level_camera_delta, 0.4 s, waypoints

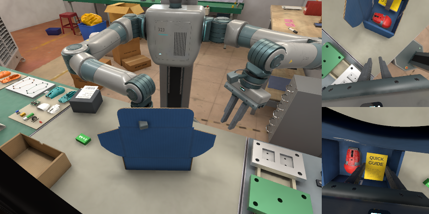R -65 546 444, 0 100 0, -100 0 2, 74. L 237 454 469, -17 98 1, -48 -9 87, 26. Base. Camera 595, -1 63 78, 100 1 0

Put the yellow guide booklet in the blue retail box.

R500531500499501500496 L500500501 B500500500
